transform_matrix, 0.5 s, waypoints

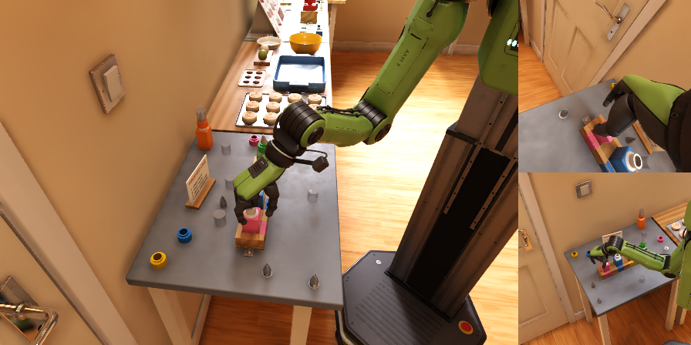R 530 -248 123, 0 0 -100, 95 -32 -1, 27, tips 15 18 125, 15 75 126, 7 44 71, -10 40 65. Base. Camera 828 127 657, -48 -58 -65, -76 65 -2
matrix: 0.325 0.946 -0.005 0.530 0.946 -0.325 0.004 -0.248 0.002 -0.005 -1.000 0.123; gripper: 0.027; thumb: 0.015 0.018 0.125; index: 0.015 0.075 0.126; middle: 0.007 0.044 0.071; ring: -0.010 0.040 0.065
base: 0.000 0.000 0.000

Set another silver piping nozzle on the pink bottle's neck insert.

matrix: 0.085 0.996 -0.002 0.556 0.996 -0.085 -0.004 -0.185 -0.004 -0.002 -1.000 0.058; index: 0.016 0.075 0.126; middle: 0.007 0.044 0.074
